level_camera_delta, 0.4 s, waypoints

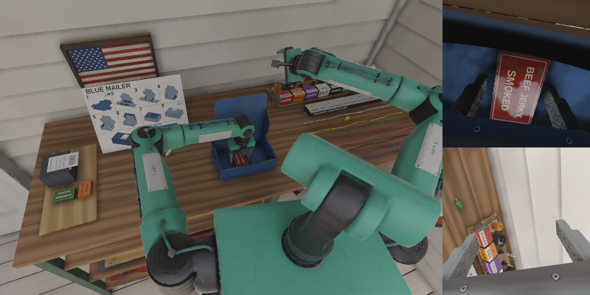R 250 527 857, -20 56 81, -16 -83 53, 100. L 100 872 659, 0 100 1, 96 0 27, 74. Base. Camera 893, 1 77 64, 100 -2 0

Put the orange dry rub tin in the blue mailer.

R500500500500500500500 L500478495 B500500500
